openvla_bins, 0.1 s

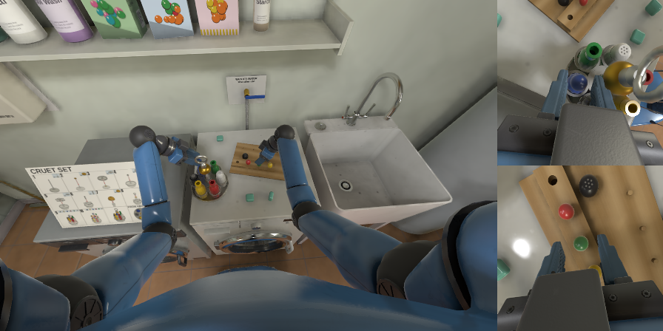R 58 -36 908, -37 38 85, 41 -75 51, 47. L -216 -28 772, 55 28 79, 35 78 -52, 34. Base. Camera 813, 0 -56 -83

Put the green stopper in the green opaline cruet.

127 132 134 128 127 129 127 126 121 119 135 128 128 92 128 128 128
